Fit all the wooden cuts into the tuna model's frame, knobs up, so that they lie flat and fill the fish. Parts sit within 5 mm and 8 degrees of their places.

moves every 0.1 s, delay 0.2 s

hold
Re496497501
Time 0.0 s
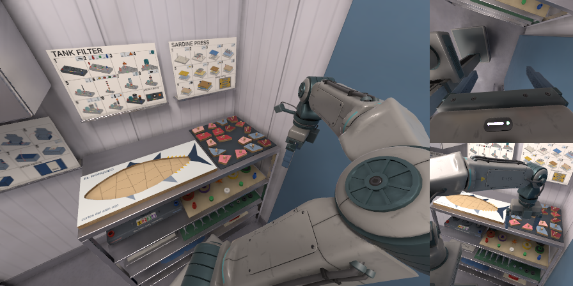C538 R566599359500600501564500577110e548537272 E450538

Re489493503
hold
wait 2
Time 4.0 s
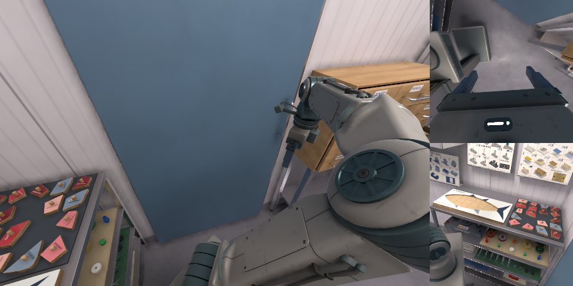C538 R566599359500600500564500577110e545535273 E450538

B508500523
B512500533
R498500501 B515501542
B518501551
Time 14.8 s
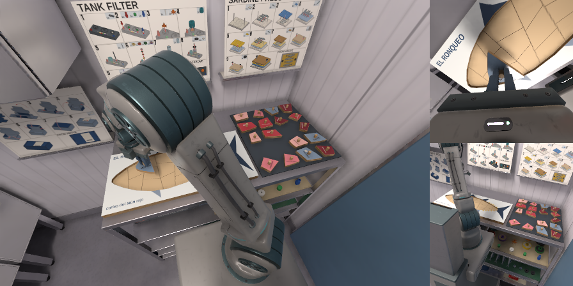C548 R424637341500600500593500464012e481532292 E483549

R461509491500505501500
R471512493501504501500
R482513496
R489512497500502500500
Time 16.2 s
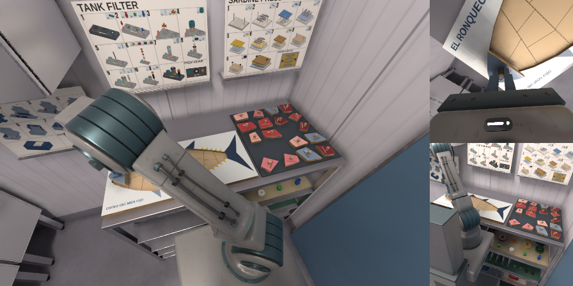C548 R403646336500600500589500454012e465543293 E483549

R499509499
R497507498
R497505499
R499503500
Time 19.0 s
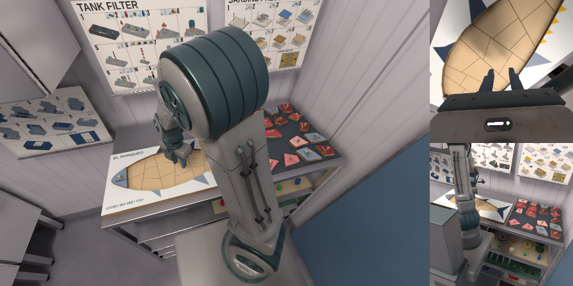C548 R470643347499600500588501453033e502523292 E483549

R564500510
R564500511
R563500511
R563500511500501500500
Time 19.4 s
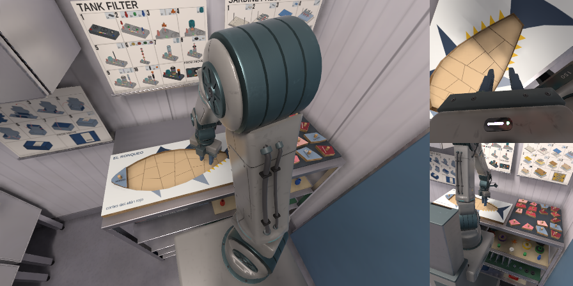C548 R498643352499600500588501453033e512521292 E483549

R564500510
R564500510
R564500510
R563500511e503505521
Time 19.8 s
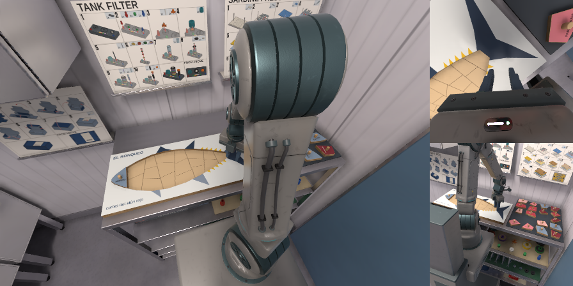C548 R525643356499600500588501452033e518521295 E483549

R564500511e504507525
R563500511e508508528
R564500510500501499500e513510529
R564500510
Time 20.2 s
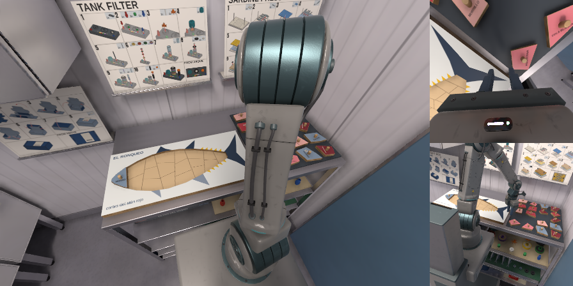C548 R552643361499600500588501452033e521524305 E483549

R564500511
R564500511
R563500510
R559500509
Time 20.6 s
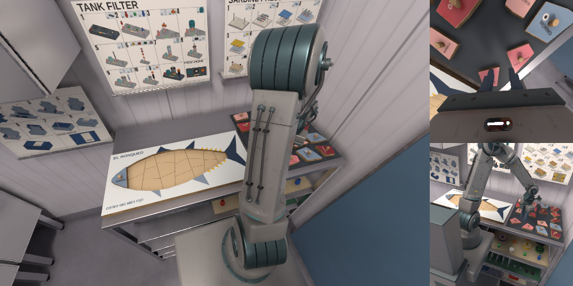C548 R579643365499600500587501452033e529530318 E483549

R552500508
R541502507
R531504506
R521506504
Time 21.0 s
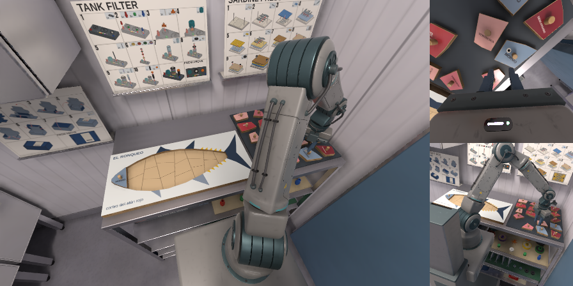C548 R601644369499600500588501452033e541537327 E483549

R513506502
R506505501
hold
hold
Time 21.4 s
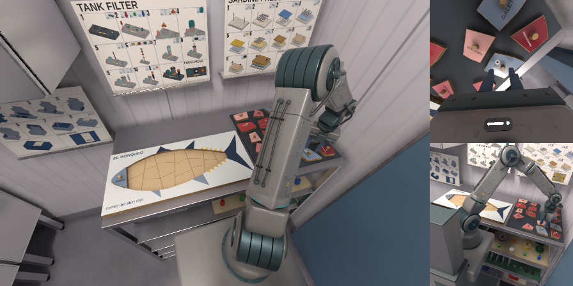C548 R608646370500600500587500452033e545540331 E483549

R500500500
hold
R500504500
R500511499
R500516498
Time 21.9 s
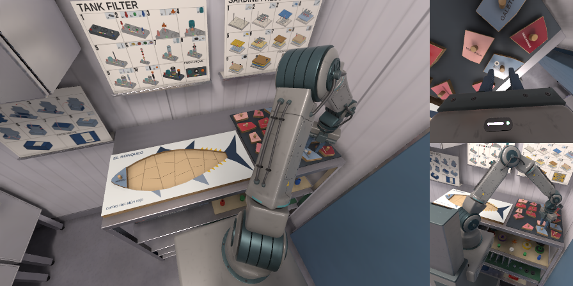C548 R608647370500600500587500452033e545540331 E483549

R501516499
R500511500
R500506500
R500502500500500500467
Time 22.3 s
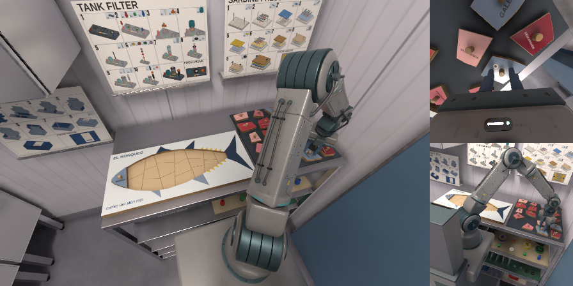C548 R608653370500600500587500452033e547542333 E483549

hold
R500500500
hold
R500496500
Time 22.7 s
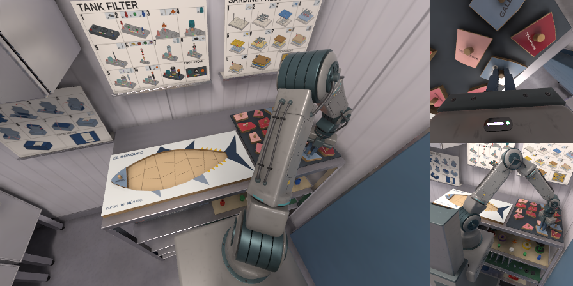C548 R608653370500600500587500452012e547543333 E483549

R500488500
R497480499
R492476499500499500500
R482477498500496500500
R470479497500493500500
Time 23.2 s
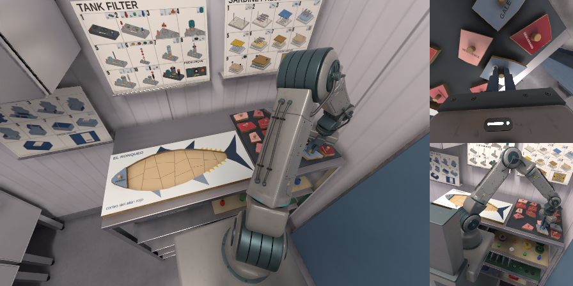C548 R607648370500600500588500452012e545539330 E483549

R457484495499490500500e473481478
R445490494499487500500e471481475
R438495494500485501500e473481471
R436497493500485501500
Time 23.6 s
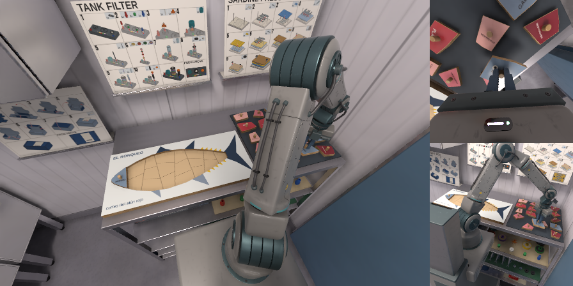C548 R593640368500600500593500462012e534531320 E483549

R436499493500485500500
R435500494499485500500
R435500493499485501500
R436500493500486501500
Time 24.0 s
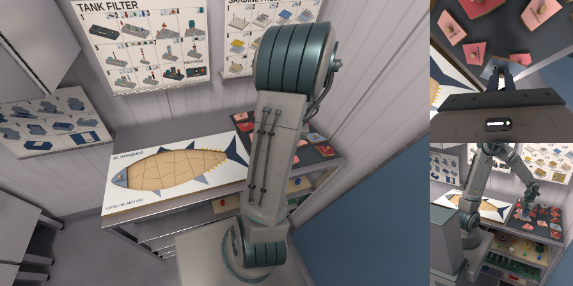C548 R566639365500600500599500484012e525525307 E483549

R436500493500486500500
R436500493500485500500
R436500493500485501500
R436500494500485501500
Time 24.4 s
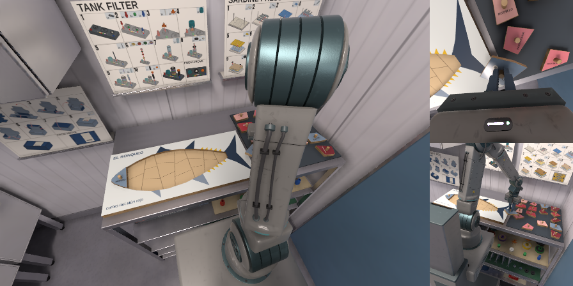C548 R538639362500600500600500505012e521522297 E483549

R436499494500485500500
R436500494500485500500
R436500493500485501500
R436500493500485501500
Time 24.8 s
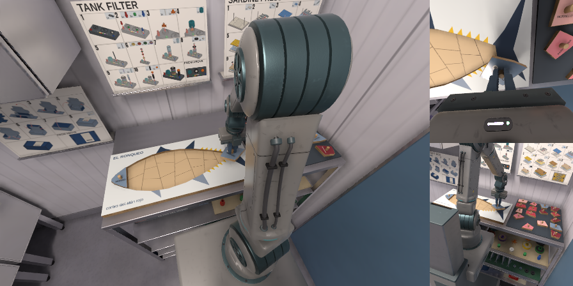C548 R511639359501600500596499527012e517521294 E483549

R436500494500485501500
R436500494500485501500
R436500494499486500500
R436499493499486500500
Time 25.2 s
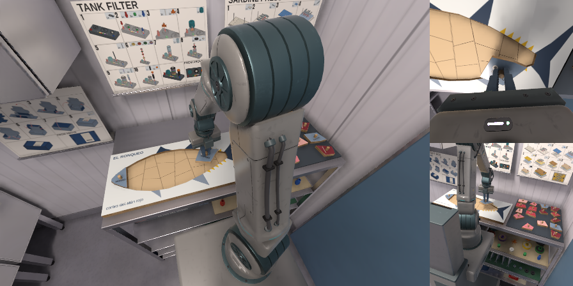C548 R483639356500600500588500548012e509523296 E483549

R436500493500485501500
R436500494500485501500e470511506
R436500494500485501500
R435500493500485500500
